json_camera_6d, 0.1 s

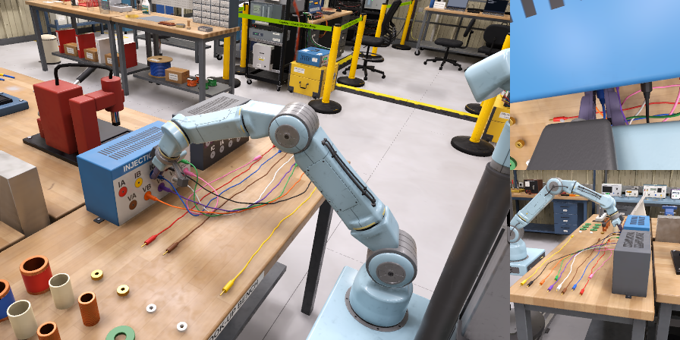R -297 14 1149, -50 59 64, 50 -40 76, 11. Camera 1596, 6 -87 -50
{"arm": {"position": [-0.297, 0.014, 1.149], "rotation": [-0.708, -0.699, 0.098, 0.503, -0.403, 0.765], "gripper": 0.011}}

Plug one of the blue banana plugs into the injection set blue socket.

{"arm": {"position": [-0.297, 0.013, 1.148], "rotation": [-0.708, -0.699, 0.098, 0.503, -0.403, 0.765], "gripper": 0.022}}
